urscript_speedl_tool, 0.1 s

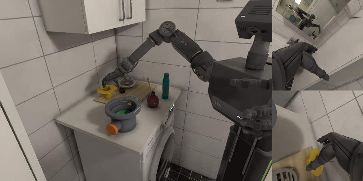R -178 484 997, -13 94 30, -99 -11 -7, 81, tips 13 -10 103, 17 86 105, 3 90 106, -11 90 102, -24 88 86. L 170 145 245, -95 12 28, 27 -9 96, 81, tips 13 10 103, 18 -89 104, 3 -89 105, -11 -90 102, -24 -88 86. Base. Camera 1538, -1 46 89, 100 3 0

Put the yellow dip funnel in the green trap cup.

speedl(in_tool([-0.127, 0.033, 0.099, -0.10, -0.36, -0.60]), a=5) # right
rq_move(0) # right
set_thumb([0.000, 0.000, 0.000]) # right
set_index([0.000, 0.000, 0.000]) # right
set_middle([0.000, 0.000, 0.000]) # right
set_ring([0.000, 0.000, 0.000]) # right
set_little([0.000, 0.000, 0.000]) # right
speedl(in_tool([0.000, 0.000, 0.000, 0.00, 0.00, 0.00]), a=5) # left
rq_move(0) # left
set_thumb([0.000, 0.000, 0.000]) # left
set_index([0.000, 0.000, 0.000]) # left
set_middle([0.000, 0.000, 0.000]) # left
set_ring([0.000, 0.000, 0.000]) # left
set_little([0.000, 0.000, 0.000]) # left
set_base([0.000, 0.000, 0.00])
